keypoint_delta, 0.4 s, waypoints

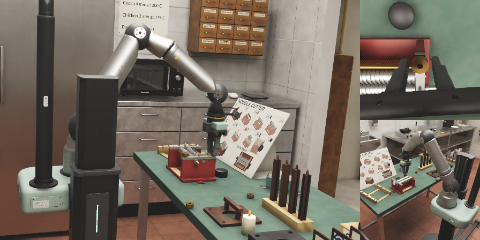R 156 443 1766, 0 100 0, 41 0 -91, 35. Camera 1407, 1 18 98, 100 -7 0

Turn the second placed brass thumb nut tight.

R500500500470501463531500535
